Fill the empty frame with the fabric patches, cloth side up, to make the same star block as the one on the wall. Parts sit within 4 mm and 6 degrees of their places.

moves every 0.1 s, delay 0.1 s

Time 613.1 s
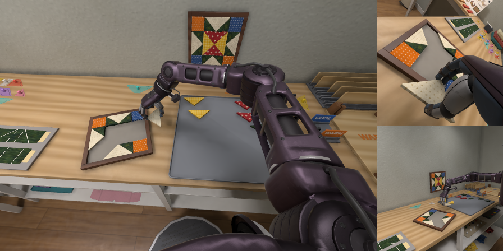C552 R461609348500600500402500479045t512510604i520568606m505568605r492535551l482534546e540554324 E483552

R467518489
R478518493501498501500
R490512496
R497504498
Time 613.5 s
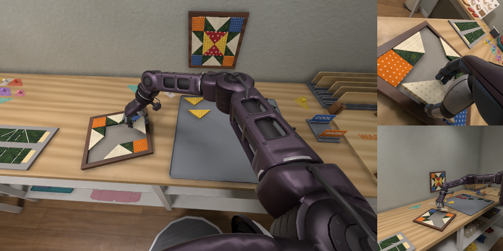C552 R447615344500600499403500474045t512510604i520568606m505568605r492535551l482534546e527559323 E483552

hold
hold
hold
R500505500500499499500
R500510500
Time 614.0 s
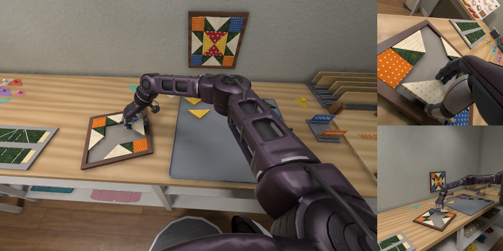C552 R446617344499600500404499474045t512510604i520568606m505568605r492535551l482534546e526560323 E483552

R499510499
R499507499
R500503499
R501501499t500503500i500498500
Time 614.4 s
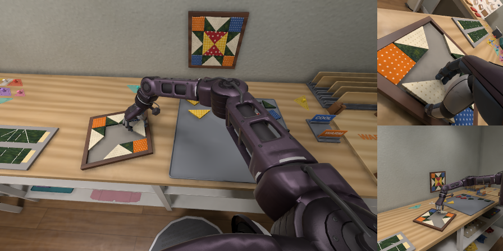C552 R446620344500600500404500473045t512510604i520568606m505568605r492535551l482534546e525563323 E483552

R501499499t500501500i500499500m500499500
Rt500499500i500501500m500501500e499495501
Rt500497500i500503500m500504500
Rt500497500i500504500
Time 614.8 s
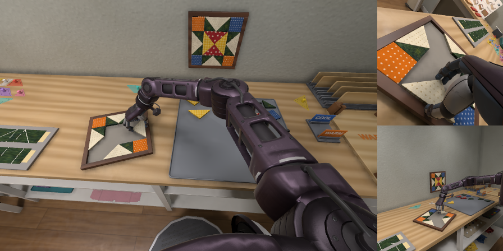C552 R447621344500600500404500473046t512509604i520568606m505568605r492535551l482534546e525562323 E483552

hold
Rr500500502l500500501
Rr500499502l500499502
Rt501500500r500499503
Rl500499502
R499496499t501496500i500505500m500505500r500500502
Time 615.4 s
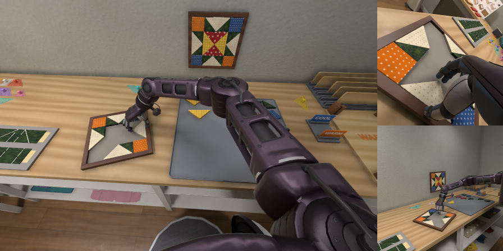C552 R447621344500600500404500473053t512506604i520572606m505572605r492534553l482533548e525562323 E483552

R499490499t500496500
R503483500500501500500l501500501
R510477501500503500500
R520476502500505500500
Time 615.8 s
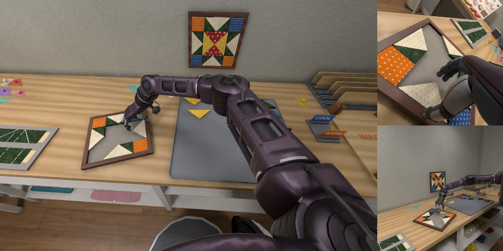C552 R447617344500600500404500473061t513503604i520576606m505576605r492534555l482533549e526560323 E483552

R531478503500509500500
R542485504500512500500
R550490506500514500500e553484497
R554494507500515500500
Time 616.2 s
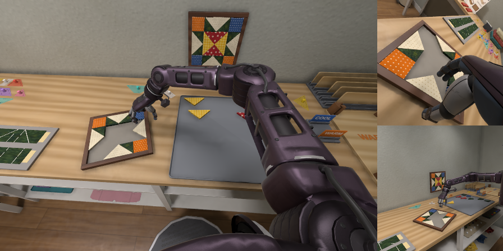C552 R459609346500600500401500485061t513503604i520577606m505577605r492534555l483533550e540554324 E483552

R555497506499515500500
R554498506499515499500
R555500506500516499500e547494483
R554500507500516500500e544492480
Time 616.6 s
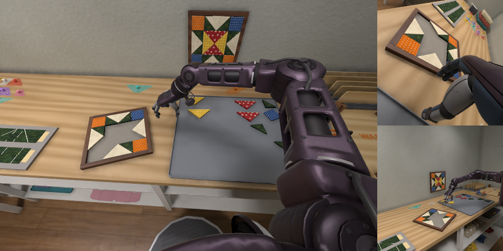C552 R481606349500600500400500506061t513502604i520577606m505577605r492534555l483533550e562549320 E483552

R555500507500515500500e542494478
R555500506500515499500e541499475
R555499506500515499500e539501473
R554499507500516500500e534500473
